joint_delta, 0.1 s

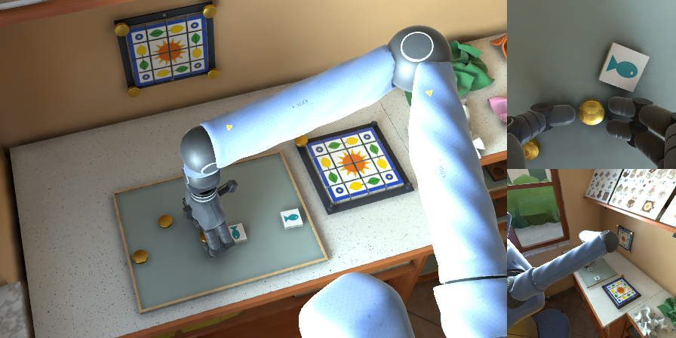R joints 111 13 -111 110 -68 13 -9, 653 79 14, 0 0 -100, -96 -26 0, 38, tips 0 -31 159, 15 29 160, -15 29 160. Torso joints 552. Base. Camera -117 233 1358, 55 -19 -81, -31 -95 1

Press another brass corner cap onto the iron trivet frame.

R500500500500500500500489t500506500i500495500m500495500 B500500500
